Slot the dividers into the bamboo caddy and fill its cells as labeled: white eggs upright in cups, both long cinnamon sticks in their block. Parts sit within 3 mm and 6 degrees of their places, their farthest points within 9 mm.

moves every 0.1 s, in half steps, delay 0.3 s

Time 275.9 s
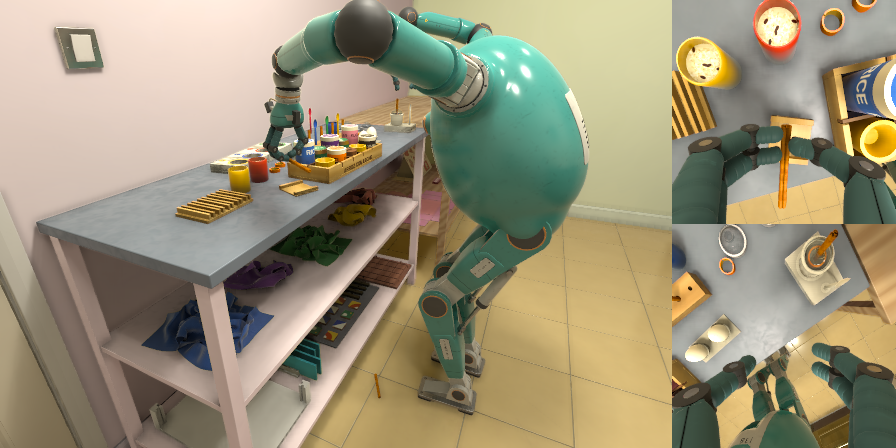C524 R568531644500600500588500547061t500460645i512538647m488538647e639490656 L466561491489599512574500568005t500513630i512491631m488491631e511492421

L509470525507466511500
L509472527507466511500
L508472529504466513500
L508474531504468515500e485476526
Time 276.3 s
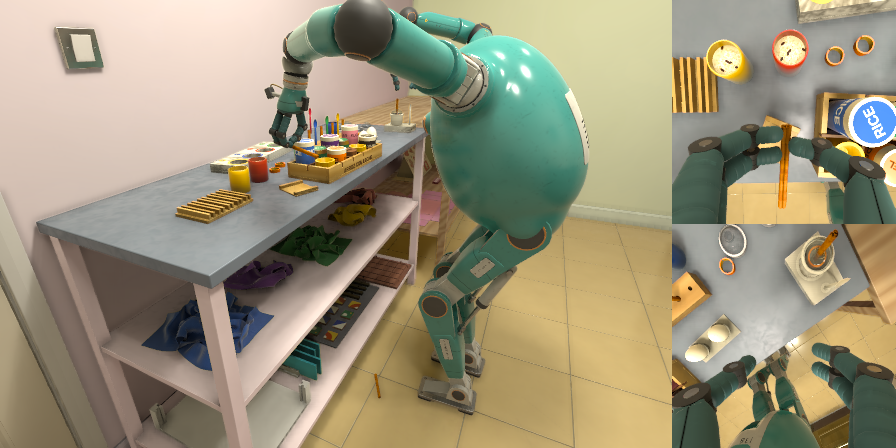C524 R568531644500600500588500547061t500460645i512538647m488538647e639490656 L468553496479597512550500587005t500513630i512491631m488491631e510491422

L510476534504468517500e484470530
L512478536504468517500
L512480536504470519500
L513480536501470522500
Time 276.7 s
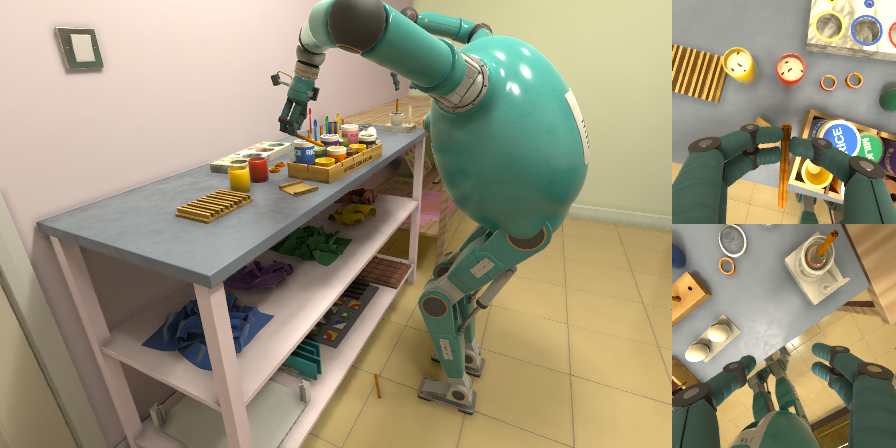C524 R568530644500600500588500547061t500460645i512538647m488538647e639490656 L469546503467594509526500597005t500513630i512491631m488491631e508488426

L517482537501470522500
L521482537499472524500
L524484535499474524500
L526484536497476526500
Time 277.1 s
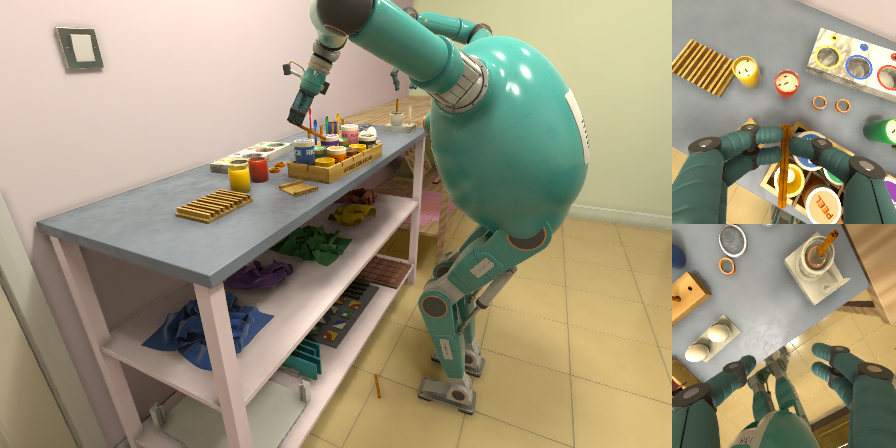C524 R568530644500600500588500547061t500460645i512538647m488538647e639490656 L472542510452588501503501600005t500513630i512491631m488491631e503480436

L530484534494478528500
L534484533494480529500e497458615
L538486531494480529500e506460622
L543488530492482531500
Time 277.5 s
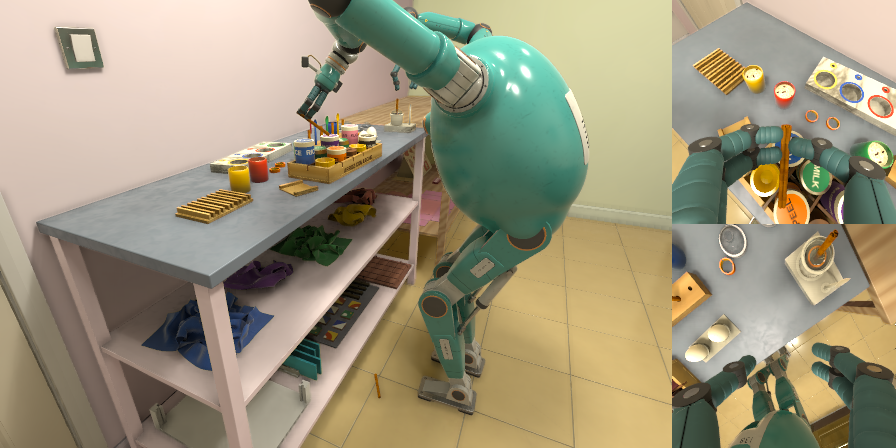C524 R568530644500600500588500547061t500460645i512538647m488538647e639490656 L477538518438577489483501599005t500513630i512491631m488491631e498472455

L543488530490484531500
L545492528488484531500e539478632
L549494528488486531500e563472633
L551496529486490532500e582476634
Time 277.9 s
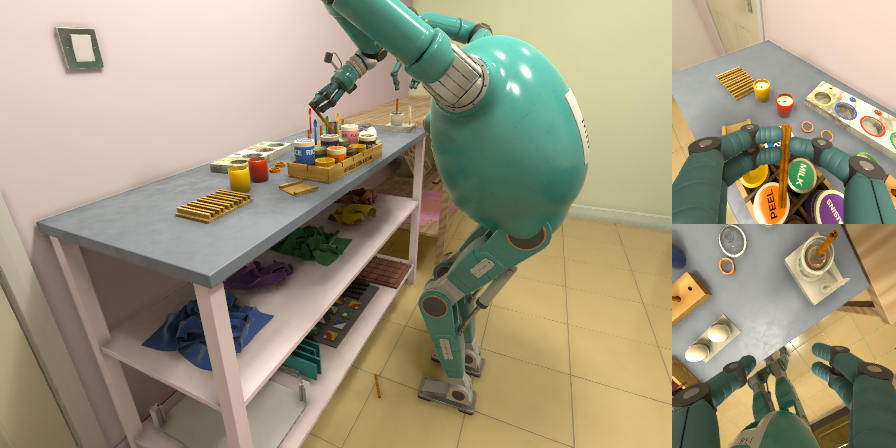C524 R568530644500600500588500547061t500460645i512538647m488538647e639490656 L485534524424560475469500595005t500513630i512491631m488491631e498464481

L551502527486490532500e584494628
L547512528486492530500e583514622
L541522527484494530500e580532613
L530532520484496530500e568548600
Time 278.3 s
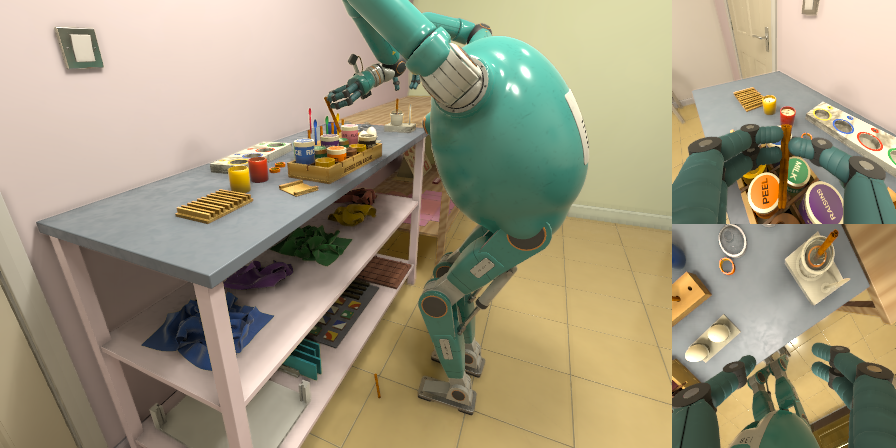C524 R568530644500600500588500547061t500460645i512538647m488538647e639490656 L495532530415537462459500591005t500513630i512491631m488491631e511459510

L519542512486496526500e556556584
L507536507491498519500e547546560
L502528502494500511500e532530536
L500514500e516516516
